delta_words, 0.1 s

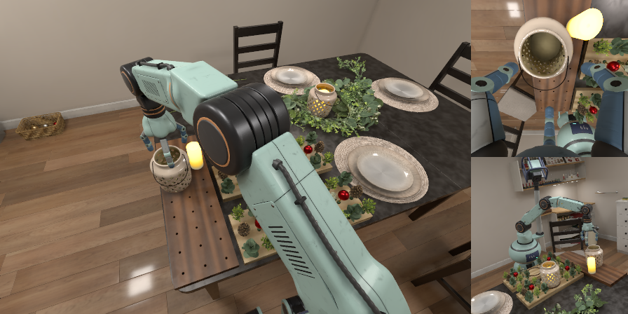R -217 502 479, 1 100 0, 98 -1 -19, 110, tips 0 -63 147, 54 32 147, -54 31 147. Base. Head -18 48. Camera 736, 0 75 67, 100 0 0

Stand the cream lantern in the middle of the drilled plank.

R right 1 up 1 near 1 tipaway 0 close 1t500500500i500500500m500500500 B531511501
